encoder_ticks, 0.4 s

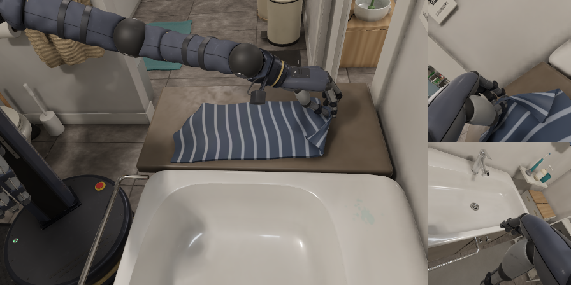R joints 110 0 -94 81 -106 84 -98, 553 101 1092, 0 0 -100, 100 0 0, 96, tips 15 -12 123, 21 106 124, 4 106 125, -13 107 122, -28 104 102. L joints 44 47 -16 48 10 -40 40, 662 688 886, 29 29 -91, -65 -64 -41, 0, tips 20 -49 120, 27 -62 127, 4 -57 124, -12 -52 121, -27 -54 110. Torso joints 665. Camera 980 195 1434, -58 34 -74, 61 78 -12
3305,2049,980,2973,843,3005,937,96,15,-12,123,21,106,124,4,106,125,-13,107,122,-28,104,102,2545,2580,1866,2590,2164,1598,2505,0,20,-49,120,27,-62,127,4,-57,124,-12,-52,121,-27,-54,110,665

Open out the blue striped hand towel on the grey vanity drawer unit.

3304,2052,980,2974,842,3004,936,96,15,-12,123,21,106,124,4,106,125,-13,107,122,-28,104,102,2546,2577,1866,2589,2159,1599,2507,0,20,-72,107,19,-37,117,5,-50,121,-12,-52,121,-28,-54,110,665
